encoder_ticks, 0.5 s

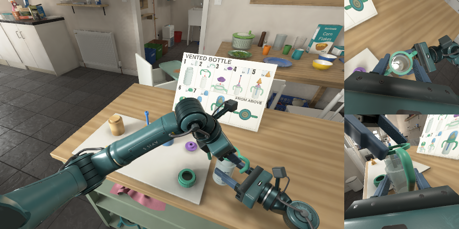R joints -3 13 -10 105 -94 46 -72, 459 -56 71, 54 83 -9, 84 -55 0, 59. L joints 45 15 -50 109 -133 81 6, 460 -56 145, 32 -56 -77, -87 -50 1, 61. Torso joints 409. Base. Head 16 38. Camera 112 23 529, 76 21 -62, 27 -96 0
2014,2194,1930,3241,974,2570,1233,59,2563,2221,1481,3285,535,2974,2113,61,409,0,0,2048,2227,2484

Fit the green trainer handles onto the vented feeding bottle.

2014,2195,1929,3237,971,2570,1231,46,2550,2225,1474,3281,527,2959,2107,52,409,0,0,2048,2227,2484
